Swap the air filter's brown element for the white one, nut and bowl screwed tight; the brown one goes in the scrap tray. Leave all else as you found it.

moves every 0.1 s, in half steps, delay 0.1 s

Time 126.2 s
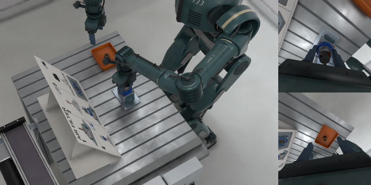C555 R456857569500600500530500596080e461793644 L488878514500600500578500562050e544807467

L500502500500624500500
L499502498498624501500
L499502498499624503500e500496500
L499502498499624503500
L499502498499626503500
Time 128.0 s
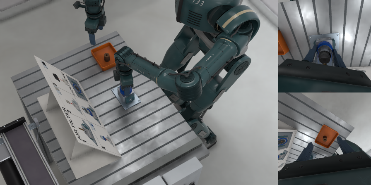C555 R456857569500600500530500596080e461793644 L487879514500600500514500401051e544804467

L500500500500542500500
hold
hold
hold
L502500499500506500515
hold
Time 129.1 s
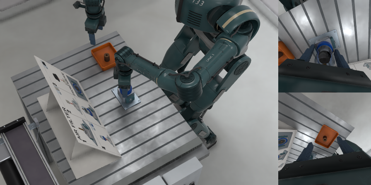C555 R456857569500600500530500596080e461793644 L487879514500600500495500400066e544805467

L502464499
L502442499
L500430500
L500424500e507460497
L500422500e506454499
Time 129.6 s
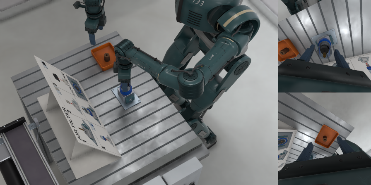C555 R456857569500600500530500596080e461793644 L488864514500600500495500400066e545798466

L519422502500500500514
L549424506
L579432509
L603444511
L605460512e560474472
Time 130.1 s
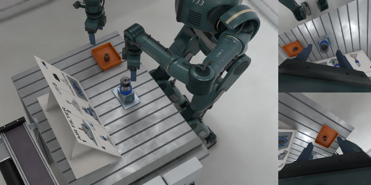C555 R456857569500600500529500596080e461793644 L502846516499600500495500400080e555788461

L589470511e551476478
L559482508
L528492502
hold
L500500500
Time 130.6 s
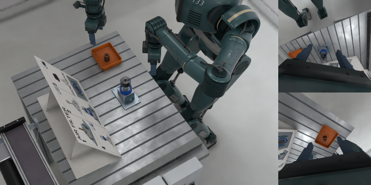C555 R456857569500600500530500596080e461793644 L515841517499600500495500400080e562785458

hold
hold
hold
hold
hold
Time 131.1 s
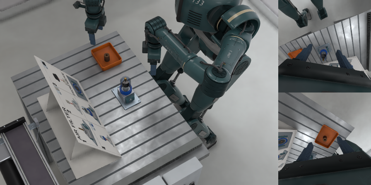C555 R456857569500600500530500596080e461793644 L515841517500600500495500400080e562785458

hold
hold
hold
hold
hold
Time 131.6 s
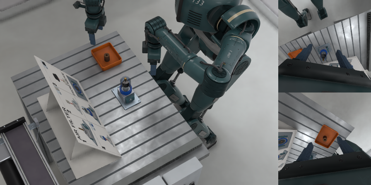C555 R456857569500600500530500596080e461793644 L515841517500600500495500400080e562785458

done
